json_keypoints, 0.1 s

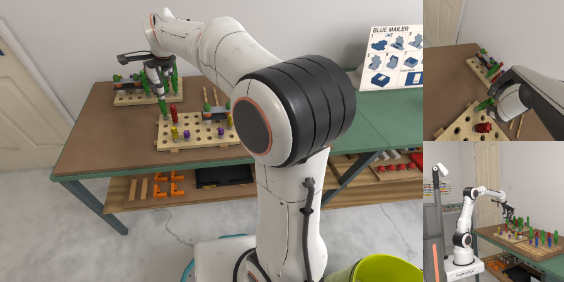R 666 283 176, -1 1 -100, 94 34 0, 25, tips 21 43 177, 34 89 178, 9 90 177, -14 60 80, -31 59 73. Base. Camera 19 150 629, 65 -7 -76, -10 -100 0
{"arm": {"points": [666.6, 282.6, 295.9, 644.7, 275.6, 176.0, 687.3, 291.0, 175.9], "thumb": [20.9, 42.5, 176.6], "index": [34.1, 88.6, 178.4], "middle": [8.7, 89.5, 177.5], "ring": [-14.2, 59.7, 80.2], "little": [-31.3, 59.0, 72.6]}, "base": [0.0, 0.0, 0.000]}

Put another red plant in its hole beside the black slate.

{"arm": {"points": [666.3, 280.7, 313.6, 642.1, 272.9, 193.7, 689.6, 290.2, 193.6], "thumb": [21.0, 40.8, 176.6], "index": [34.1, 92.7, 178.5], "middle": [8.7, 92.2, 177.5], "ring": [-14.2, 59.0, 84.7], "little": [-29.3, 55.0, 78.6]}, "base": [0.1, 0.1, 0.000]}
